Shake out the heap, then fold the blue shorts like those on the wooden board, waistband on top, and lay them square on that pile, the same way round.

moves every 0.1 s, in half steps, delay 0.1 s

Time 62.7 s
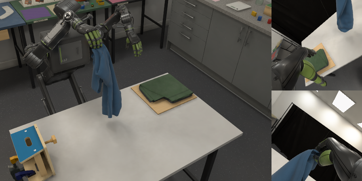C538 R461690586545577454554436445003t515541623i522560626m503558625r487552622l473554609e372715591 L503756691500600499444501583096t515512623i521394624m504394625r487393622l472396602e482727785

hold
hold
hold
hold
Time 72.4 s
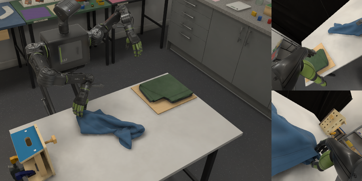C538 R431818597494597477477476406041t515519624i521575625m504575625r487576622l472578609e386745589 L503756691500600499444501583096t515512623i521394624m504394625r487393622l472396602e482727785

R494486502500492500500
R490474506500484500500t500495500i500505500m500505500r500505500l500505500 L498496498500498500500t500499500i500501500r500501500
R484458509500480500500t500495500i500505500m500504500r500505500l500504500 L498496496500490500500m500501500
R482444511500480500500t500495500i500505500m500505500r500505500l500504500e480440499 L496498496500484500500t500498501i500501501m500502500r500502500l500501501
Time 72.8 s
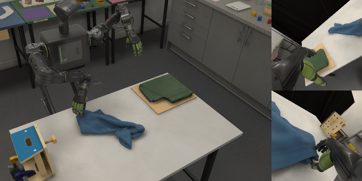C538 R430814598496597476485476404050t515514624i521579625m504580625r487580622l472583609e384743589 L503756691500600499442501582096t515511623i521395624m504394625r487394622l472396602e482727785

R482442507500480500500t500495500i500505500m500505500r500505500l500504500e480412507 L496498494500480500500t500500501r500501500
R482444505500480500500t500495500i500504500m500505500r500504500l500504500e474420507 L496498492500478500500r500501500
R482450499500478500500m500503500l501502500e460444499 L496498490502478500500t500499500m500501500
R484458491502472500500i500502500m500502500r500502500l500501500 L494496486502480500500t500497501r500501500l500501501
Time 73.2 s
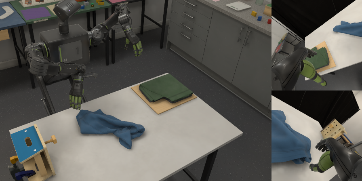C538 R426803600499597476498476403061t515509624i521585625m504585625r487585622l472588609e378728589 L503756690500600499432501573096t515511623i521397625m504396625r488395622l472397603e483724783

R482462485504470500500 L493496482500480498500t500498501i500499500m500501500r500501500
R477462483502472500500t500498500i500502500m500502500r500502500l500501500 L493496482500480500500t500498501r500502500e505466478
R473462483502472502500m500501500 L493496482500478500500t500495501i500501500m500502500
R469462481502470502500i500502500m500501500l500502499 L493496482500478500500t500499500i500502500m500502500r500502500l500501500
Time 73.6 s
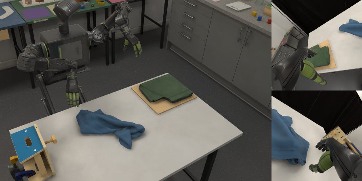C538 R423794597504597478519477404065t515507624i521587625m504587625r487587622l472589609e363720587 L502755686500600500421500561096t515508624i521397625m504396625r488397622l472399604e486718778

R467464477502470500500m500501500 L493496480500480500500t500496501i500503501
R465466475502472500500t500499500m500502500r500502500e386494506 L491496478500480500500t500501500i500501500r500502500
R463466471502472500500i500501500e382500516 L491496476500478500500m500502500r500501500
R461468469502470500500t501498500i500501500l500504499e377514522 L491496476500478500500m500501500r500501500
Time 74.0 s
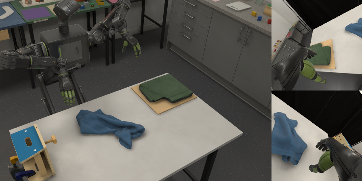C538 R415785592508598481542480412069t514505624i521589625m504589625r487589622l473588610e340717587 L500755681500600500411500546091t515505625i521400626m504398625r488399622l473403606e485707771

R457470467502470500500i500501500m500501500e373530528 L491496476500480500500t500496501i500501501m500502501r500501500l499497499
R455470463502472500500t500498500i500502500m500501500r500501500l499505498e381538536 L493496474500480500500t500499500i500502500m500502500r500502500l499498499
R453474459502472502500m500501500 L493496474500478500500t500495501i500504501m500502500e494458448
R457476461502472502500t500499500i500501500 L493496476500480500500t500486502i500508501m500505500e504472452
